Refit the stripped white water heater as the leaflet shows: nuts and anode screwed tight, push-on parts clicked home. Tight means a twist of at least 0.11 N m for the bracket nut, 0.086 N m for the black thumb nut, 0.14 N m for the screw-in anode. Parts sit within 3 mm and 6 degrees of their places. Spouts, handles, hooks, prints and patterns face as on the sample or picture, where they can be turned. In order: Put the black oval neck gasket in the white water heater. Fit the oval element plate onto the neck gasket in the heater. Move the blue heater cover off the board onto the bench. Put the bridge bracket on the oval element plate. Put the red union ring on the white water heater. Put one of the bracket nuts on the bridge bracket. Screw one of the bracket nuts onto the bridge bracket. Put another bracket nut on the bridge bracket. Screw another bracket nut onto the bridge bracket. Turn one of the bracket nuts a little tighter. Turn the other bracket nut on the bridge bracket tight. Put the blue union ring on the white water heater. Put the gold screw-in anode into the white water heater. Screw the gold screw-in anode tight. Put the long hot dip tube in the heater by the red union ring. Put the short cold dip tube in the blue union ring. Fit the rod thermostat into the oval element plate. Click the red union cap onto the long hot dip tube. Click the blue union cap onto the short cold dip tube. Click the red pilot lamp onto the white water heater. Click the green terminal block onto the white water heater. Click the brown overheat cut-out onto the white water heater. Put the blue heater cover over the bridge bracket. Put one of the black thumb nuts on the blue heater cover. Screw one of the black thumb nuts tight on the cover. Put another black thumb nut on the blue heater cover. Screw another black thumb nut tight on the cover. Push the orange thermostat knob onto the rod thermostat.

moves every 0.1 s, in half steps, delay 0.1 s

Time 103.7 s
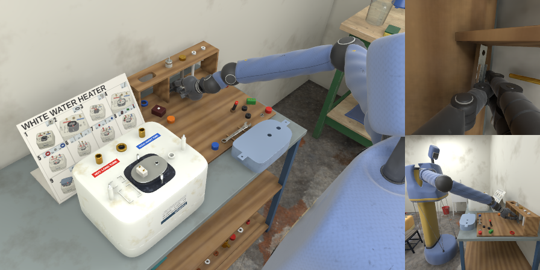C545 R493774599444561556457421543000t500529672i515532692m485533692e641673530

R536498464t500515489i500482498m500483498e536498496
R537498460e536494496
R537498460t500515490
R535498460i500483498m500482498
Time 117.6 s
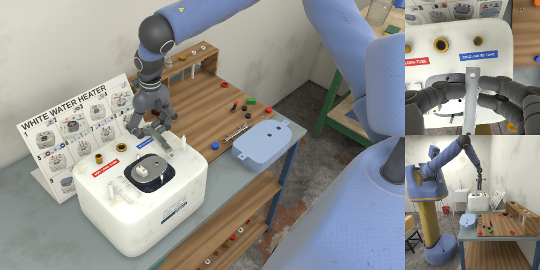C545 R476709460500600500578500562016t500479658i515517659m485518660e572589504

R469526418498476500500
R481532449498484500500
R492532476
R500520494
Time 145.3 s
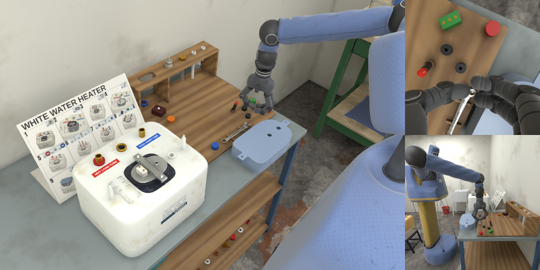C545 R574757553499600501591501459002t500485659i515506658m485513661e672635524

R432444432498466500500e452470509
R432444432500466500500
R432444434500468500500
R432444434498468500500
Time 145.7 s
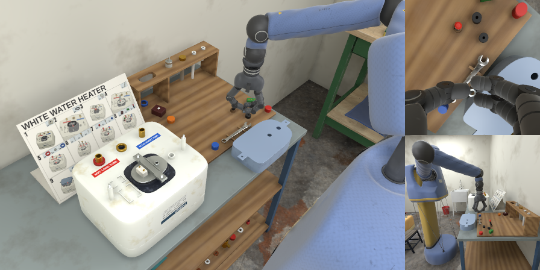C545 R557744538499600501599501486002t500485659i515506658m485513661e660626526

R432446434498466500500e440466506
R432444432500466500500e432444500
R432444432500468500500e428432495
R432444432498468500500e429442493
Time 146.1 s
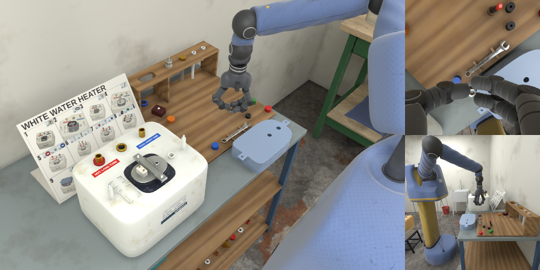C545 R544734525499600501600501508002t500485659i515506658m485513661e649618527

R432446434498466500500
R432448434498464500500
R432452434500464500500
R432454432500464500500e427462487
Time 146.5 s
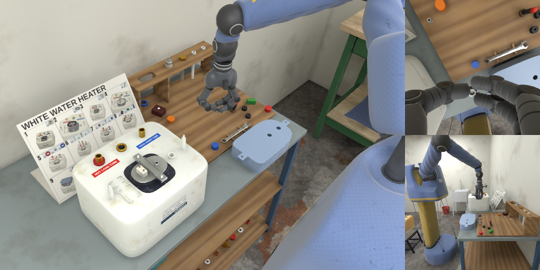C545 R529723511499600500594501534002t500485659i515506658m485513661e634607525

R432458432500464500500
R432460432498466500500
R430466432498470500500
R425472429500472500500e419478481
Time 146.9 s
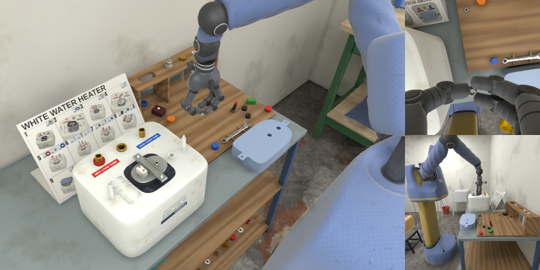C545 R514715497500600500582500557002t500485659i515506658m485513661e617599522

R423480425500470500500e412478478
R423486423498470500500e412484476
R423492425498468500500
R423498425500466502500t500506497m500491495
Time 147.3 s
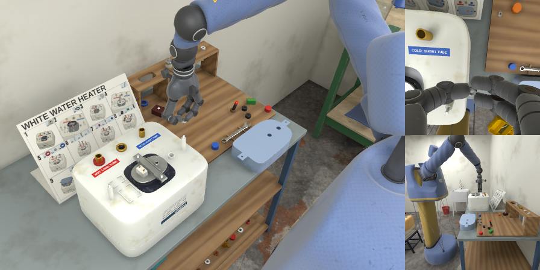C545 R497711482500600500568500574002t500485659i515506658m485513661e597593516

R423498425500466502500
R423496427500466500500e413494463
R425498425500468500500e411494458
R423498425500470502500e415498457
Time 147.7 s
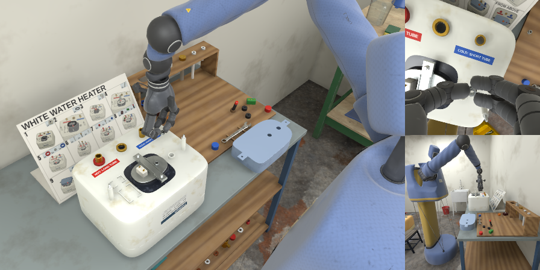C545 R478711464500600500544499590002t500485659i515506658m485513661e572591505

R427500429500470502500e423500459
R438504438500472502500e431504462
R461516460498484500500e455514479
R485526481498494500500
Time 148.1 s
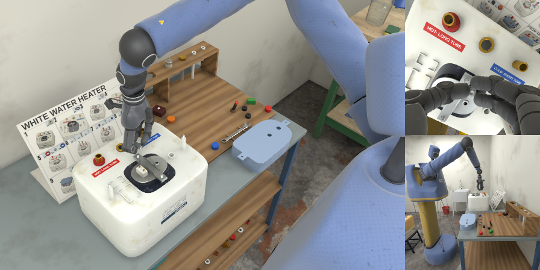C545 R465713452500600500527500596002t500485659i515506658m485513661e557591497

R498520494
hold
hold
hold
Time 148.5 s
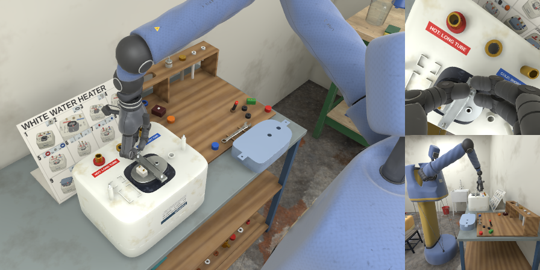C545 R465716451500600500526500597002t500485659i515506658m485513661e556593497

R498500494502500502500
R498504494502500504500
R500504494
R500504496
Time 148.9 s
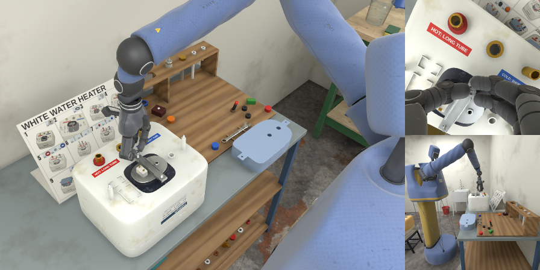C545 R465717451498600501526500597002t500485659i515506658m485513661e556593498

R500504496
R500504496
R500504498
R500504498
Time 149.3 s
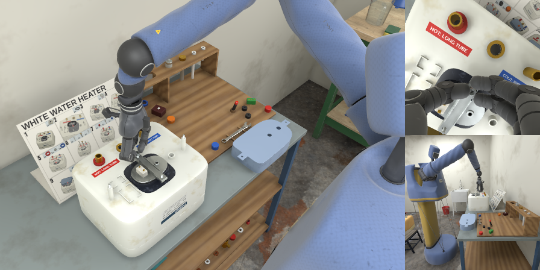C545 R465718451498600501526500597002t500485659i515506658m485513661e556594498

R502504498
R500504496
R500502496
hold
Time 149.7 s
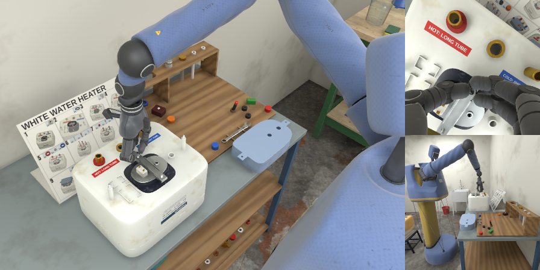C545 R465719451498600501526500597002t500485659i515506658m485513661e556594498

hold
hold
R500498498500542500500
R502498502500582500500
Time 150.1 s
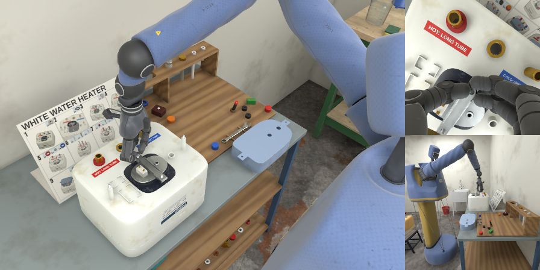C545 R465719451498600501529500596002t500485659i515506658m485513661e556594498

R504500502498596500500
R504498500498598500500e505530518
R504498500500600500500
R506498498500598500500m500489494
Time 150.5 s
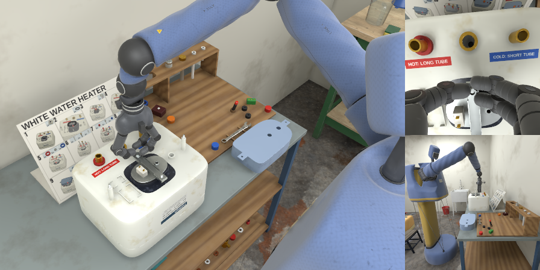C545 R466719452499600500589501545002t500486659i515506658m485513661e557602502

R506498496500598500500
R506498496500598500500e503528514
R506498494500598500500
R505498492500598500500
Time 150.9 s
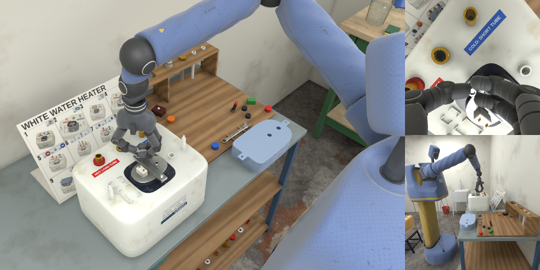C545 R468719452499600501596502474002t500486659i515506658m485513661e558608505

R505498492500598500500e501526510
R503498490500596500500e498514504
R503498490500590500500e502486496
R501498490498586500500e502486496
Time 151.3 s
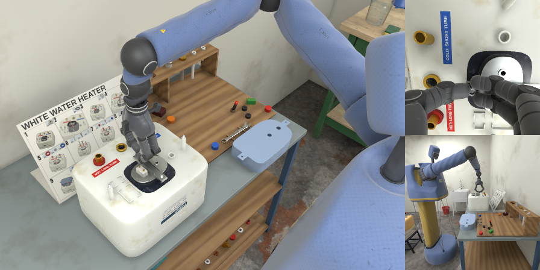C545 R468719451499600501562501422002t500485659i515506658m485513661e558610506

R501498488498590500500
R499498490500594500500
R499498490500594500500e496496496
R497498490500590502500e497482492
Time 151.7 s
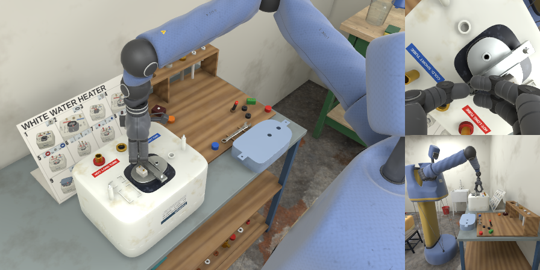C545 R469719450499600501499501400002t500484659i515506658m485512661e558611506

R497498490500588502500e498502500
R497498490498586500500e498520506
R495498492498586500500e496524506
R495498492498586500500e496492494
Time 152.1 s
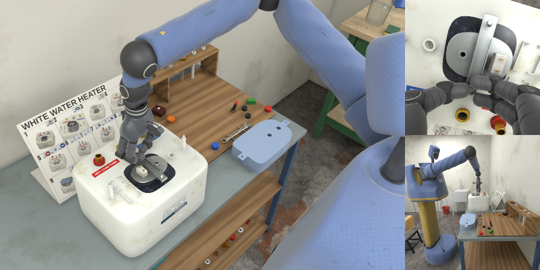C545 R468719449499600501438500421002t500484660i515506658m485512661e557609505

R495498492498586500500e495486492
R493498492500586500500e496506500
R493498492500590502500e496524506
R494498494500594502500e494528506
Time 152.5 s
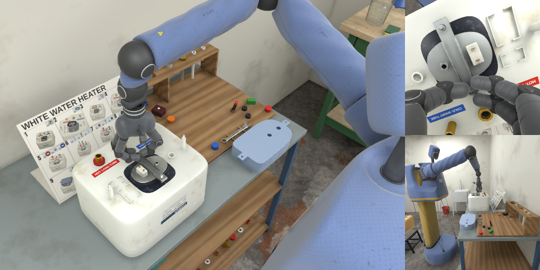C545 R467719448499600501403499475002t500484660i515506658m485512661e556609504

R494498494498594500500e496514502
R494498496498592500500e498488494
R494496496500584502500
R496494496500552502500m500492496e500494498
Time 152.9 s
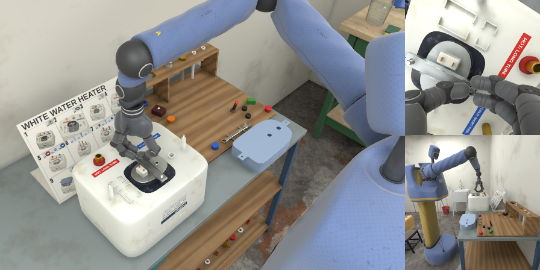C545 R466719449499600501409499542002t500484660i515506658m485512661e555610504

R498494496500520500500e502484496
hold
hold
R500496496500498500500
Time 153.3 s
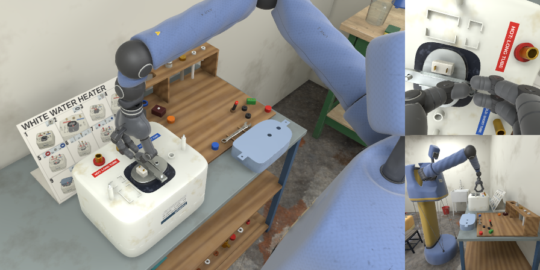C545 R465719448499600501417499556002t500485660i515506658m485512661e555607503

hold
Rt500505497i500499500m500493496
Rt500502499i500499500m500497499
Rt500499500i500501500m500501500
Rt500497500i500503500m500502500
R500496498t500496500i500505500m500504500
Rt500496500i500508501m500505500
Rt500498499i500508501m500503499
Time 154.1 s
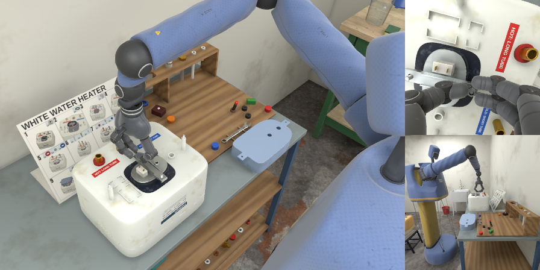C545 R465718448499600501417499556008t500482660i515509657m485515661e555607503

Rt500500499i500506502
hold
hold
Ri500501501
hold
hold
Ri500501500
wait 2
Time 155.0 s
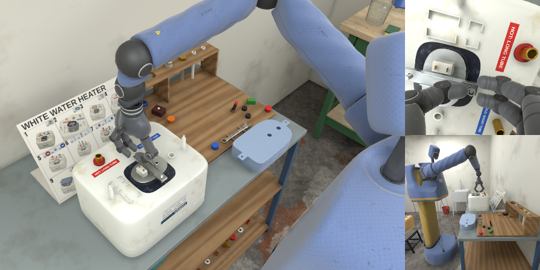C545 R465718448499600501417499556013t500481659i515517660m485517660e555607503

R500500498
hold
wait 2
R504498494500460500500
R508498493502418500500e506480496
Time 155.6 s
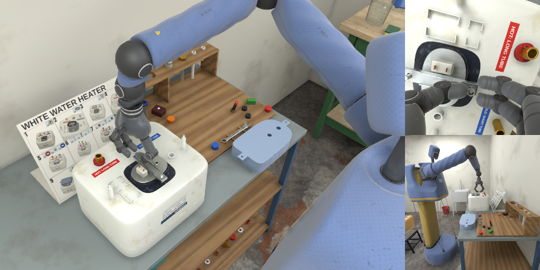C545 R465719449499600501417499556013t500481659i515517660m485517660e555607503

R510498495502402500500e507470492
R508498495502402500500e505474492
R506498498500402498500e506478494
R506498500500404498500
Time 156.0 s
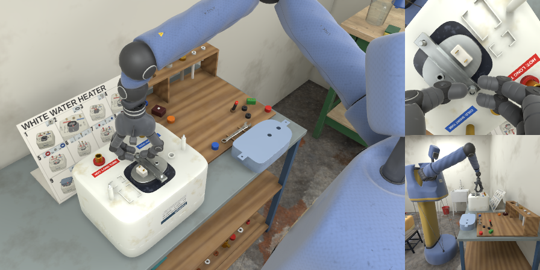C545 R467719448498600501400498493013t500481659i515517660m485517660e556602502

R504498502500404500500e505476492
R504498502502402500500
R504498500502402500500
R504498500502402500500e503476490
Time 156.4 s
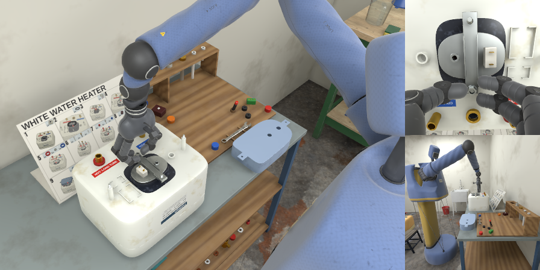C545 R468719449498600501431499428013t500481659i515517660m485517660e557596500

R502498504502402498500
R500496504500402498500e501472484
R498496502500404500500
R498498502502402500500
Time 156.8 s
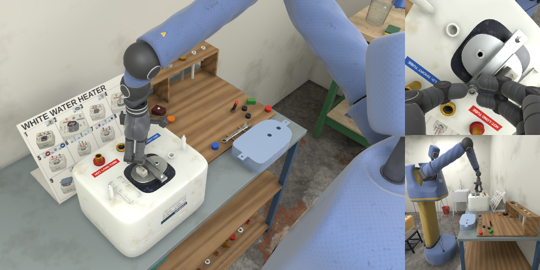C545 R469719450499600500506500400013t500481659i515517660m485517660e558588496

R498498502502402500500e497472480
R496498502502402500500
R496496500502402500500
R496498500500404498500e492474476
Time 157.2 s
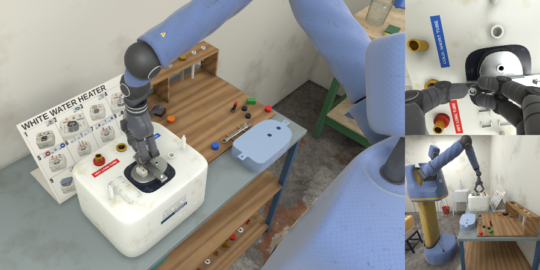C545 R468719451498600501571502430013t500481659i515517660m485517660e557582491

R494498500500404498500
R494496498502402500500
R496498496502402500500e492472472
R496498496500402500500
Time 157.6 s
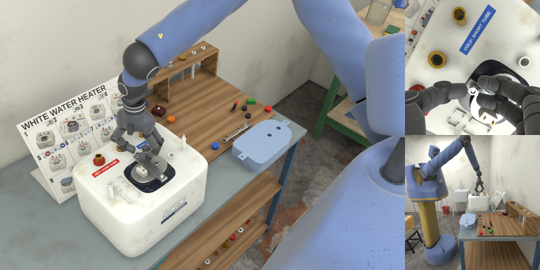C545 R467719452499600501600501495013t500481659i515517660m485517660e556575485

R494498494500400500500e490472469
R494498494500398500500
R495498492502398500500
R495496492500398500500e488472463
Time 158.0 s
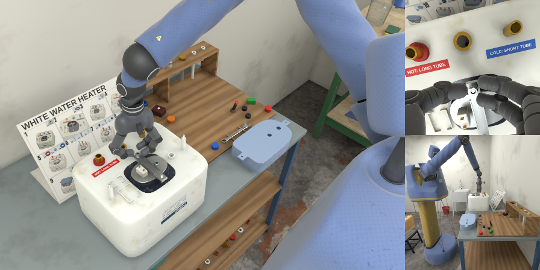C545 R465719451499600501576501565013t500481659i515517660m485517660e553569477

R497496492500398500500e487470459
R499498492502398500500e487472461
R501498490502398500500e487476461
R501498490500398500500e487476459
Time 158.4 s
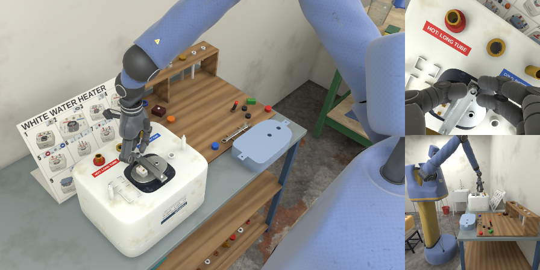C545 R465719450499600501519499598013t500481659i515517660m485517660e552563470

R501498492500398500500
R502498494500400500500
R504498494502402498500t500504500i500497500m500496500
R504498494502426500500t500505500i500495500m500495500e487484461
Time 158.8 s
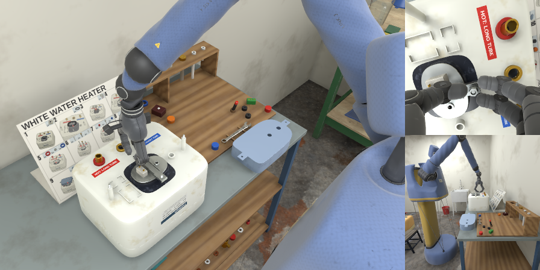C545 R465719449498600500438499579013t500481659i515517660m485517660e549556458

R502498496500458500500t500505500m500495500e485480447
R502498496500482500500t500504500i500495500m500500499e485486455
R502498496500494500500t500499500i500495500m500500499
Ri500495500
